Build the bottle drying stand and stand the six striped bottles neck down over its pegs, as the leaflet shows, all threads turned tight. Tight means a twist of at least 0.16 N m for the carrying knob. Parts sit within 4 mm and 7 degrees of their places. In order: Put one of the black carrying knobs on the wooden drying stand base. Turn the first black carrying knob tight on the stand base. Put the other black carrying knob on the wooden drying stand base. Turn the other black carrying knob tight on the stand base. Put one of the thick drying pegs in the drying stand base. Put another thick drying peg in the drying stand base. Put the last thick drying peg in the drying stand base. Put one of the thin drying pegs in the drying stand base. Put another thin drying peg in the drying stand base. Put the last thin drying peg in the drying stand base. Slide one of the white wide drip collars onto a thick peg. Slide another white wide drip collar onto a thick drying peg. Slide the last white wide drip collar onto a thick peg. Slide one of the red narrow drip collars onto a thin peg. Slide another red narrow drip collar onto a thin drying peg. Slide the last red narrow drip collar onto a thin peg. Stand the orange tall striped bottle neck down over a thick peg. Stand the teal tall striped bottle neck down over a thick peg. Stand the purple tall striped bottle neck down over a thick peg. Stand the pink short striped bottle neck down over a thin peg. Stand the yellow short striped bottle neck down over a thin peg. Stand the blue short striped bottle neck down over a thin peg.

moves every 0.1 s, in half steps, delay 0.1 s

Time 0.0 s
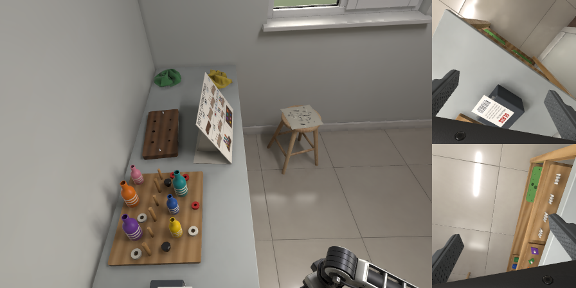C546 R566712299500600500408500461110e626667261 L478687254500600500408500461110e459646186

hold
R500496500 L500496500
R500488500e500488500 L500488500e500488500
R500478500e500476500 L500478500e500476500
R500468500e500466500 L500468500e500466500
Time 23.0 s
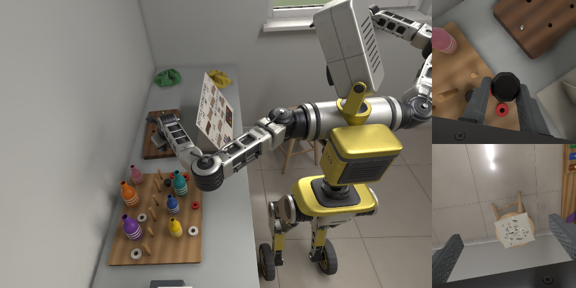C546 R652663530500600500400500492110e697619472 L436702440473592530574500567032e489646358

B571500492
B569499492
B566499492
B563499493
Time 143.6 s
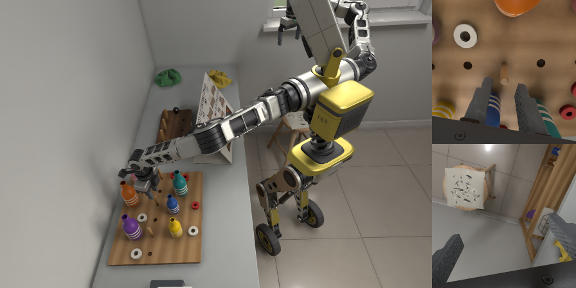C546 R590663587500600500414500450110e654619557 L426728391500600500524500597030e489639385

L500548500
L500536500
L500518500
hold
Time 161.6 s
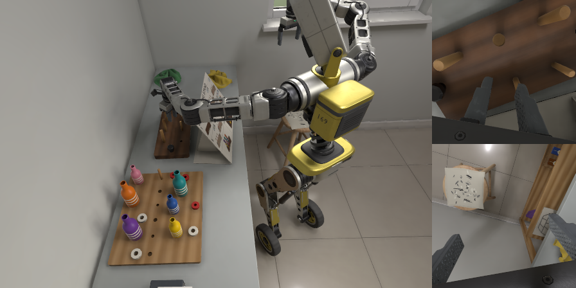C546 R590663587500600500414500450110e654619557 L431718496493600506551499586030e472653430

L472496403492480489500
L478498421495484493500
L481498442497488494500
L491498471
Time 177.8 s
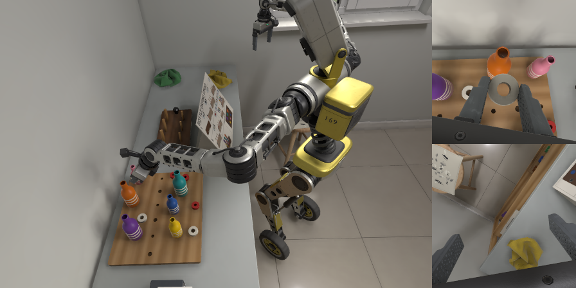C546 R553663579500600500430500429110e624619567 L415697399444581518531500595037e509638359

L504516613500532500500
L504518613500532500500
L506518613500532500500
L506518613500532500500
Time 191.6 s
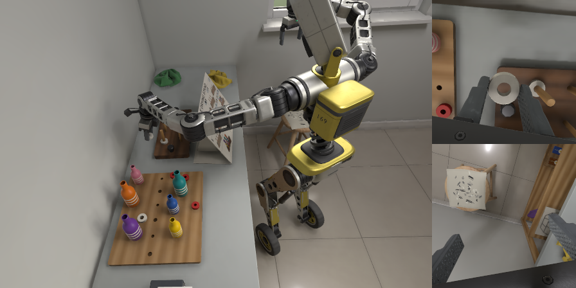C546 R600663588500600500410500456110e662619553 L412711473480598504520500598038e473651418

B500500440
B500500450
R497500499 B500500463
L499500498 B500500477
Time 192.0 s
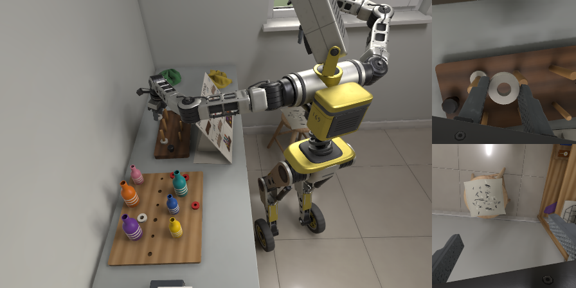C546 R621663586500600500405500470110e677619542 L418711502480598507535500594038e470651439

L498500496
R497500499 L498500495
hold
hold
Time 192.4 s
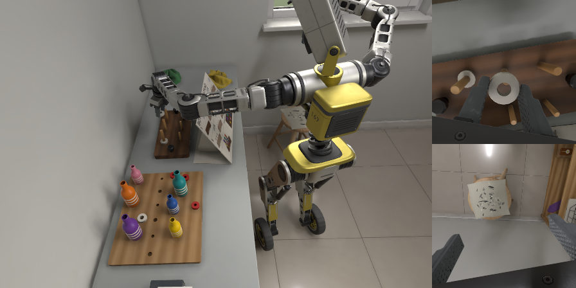C546 R622663586500600500404500472110e678619541 L418711503481598508536500593038e470651440

R501500502 L501500502
hold
hold
L501502502
L503514507
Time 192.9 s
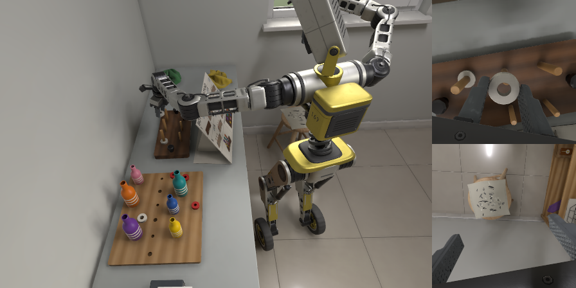C546 R622663586500600500404500472110e678619541 L418711504481598508536500593038e470651440

L503528512500502500500
L501536508
L502536504
L502522499
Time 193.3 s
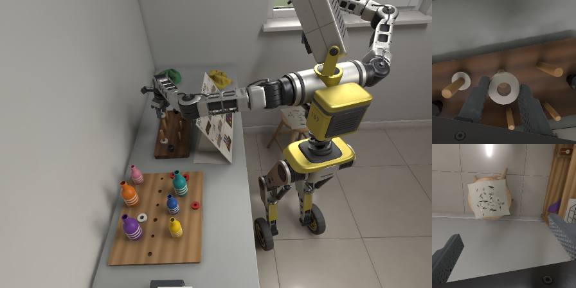C546 R622663586500600500404500472110e678619541 L419716506481598508537500593038e470653442

L500508500
hold
L500500500
hold
L502504499
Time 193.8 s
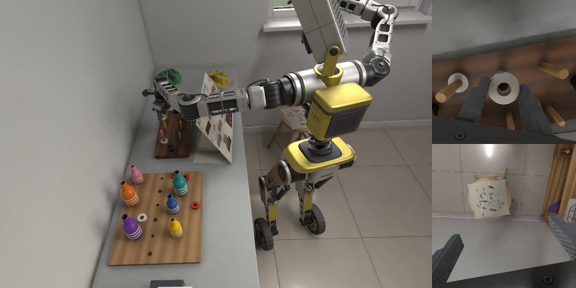C546 R622663586500600500404500472110e678619541 L419719506481598508537500593038e470654442

L501510497
L499512498
L500510500
L501510502
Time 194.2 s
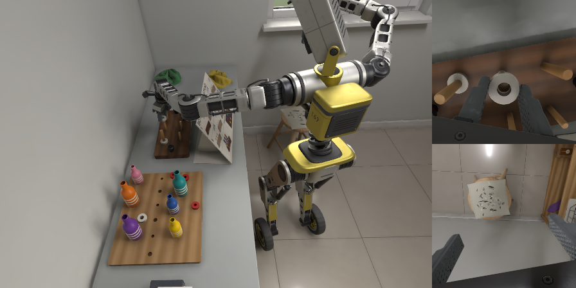C546 R622663586500600500404500472110e678619541 L419721505481598508537500593038e470654442

L500510500
hold
L500502500
hold
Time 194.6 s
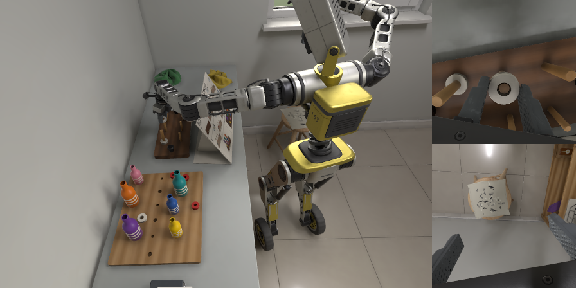C546 R622663586500600500404500472110e678619541 L419722505481598508537500593038e470654443

hold
L500518500
L500536500
L500546500
L500550500
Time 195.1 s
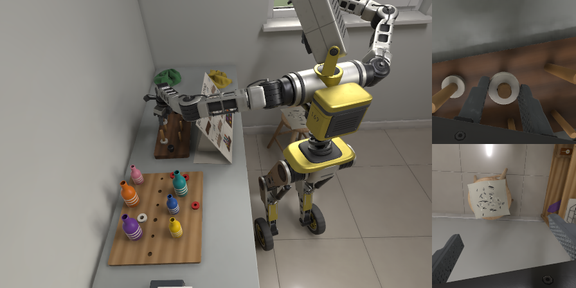C546 R622663586500600500404500472110e678619541 L419727505481598508537500593038e470656443

L502552499
L502552499
L500544500
L501536502500500500516
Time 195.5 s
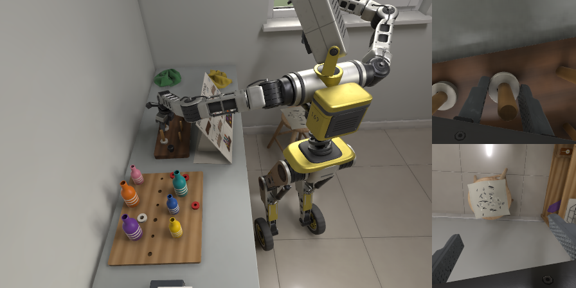C546 R622663586500600500404500472110e678619541 L419739505481598508537500593038e471660446

L500520500
hold
hold
hold
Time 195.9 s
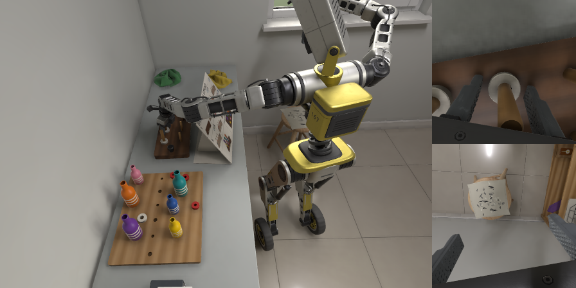C546 R622663586500600500404500472110e678619541 L419742505481598508537500593054e471662448

hold
L498474501
L498448501
L500428500
L502416499
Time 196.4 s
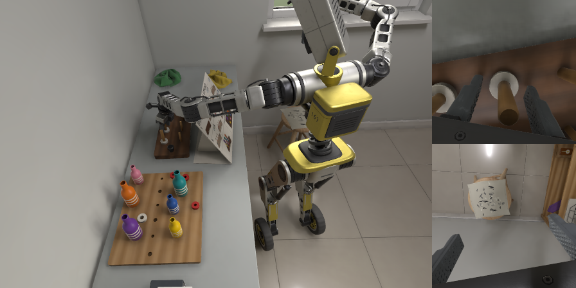C546 R622663586500600500404500472110e678619541 L419735505481598508537500593054e470658445

L501412493498498501500
L503420481498496501500
L510446449499488503500
L516474417499478503500
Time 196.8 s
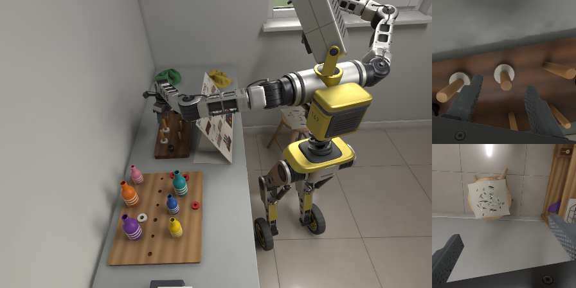C546 R622663586500600500404500472110e678619541 L420717502479598507535501594054e470650436

L520494397499474503500
L520506393500472504500
L519512391500472504500
L517512390500472504500e531448436
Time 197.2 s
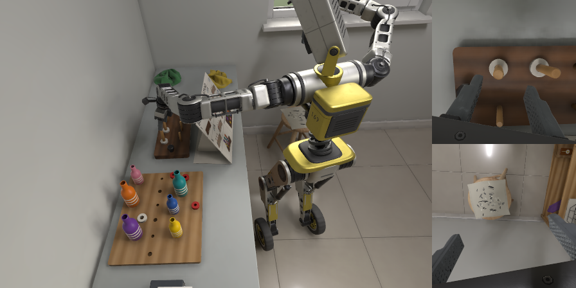C546 R622663586500600500404500472110e678619541 L424716480475597502515502599054e474637419

L514510389498472505500e530458445
L510510389497472503500
L507512388499472503500
L505512388500472504500
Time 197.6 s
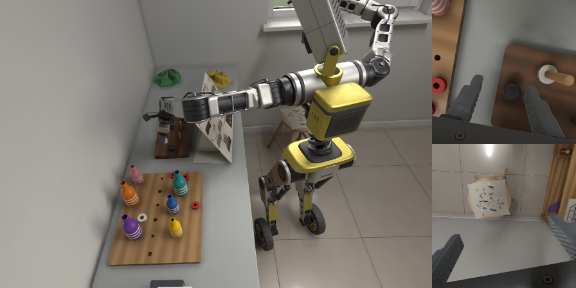C546 R622663586500600500404500472110e678619541 L427719456472596495494503600054e481628408

L501510388498470505500
L494510389498470505500
L490512389498472505500e523486477
L486512388498472505500e519496479
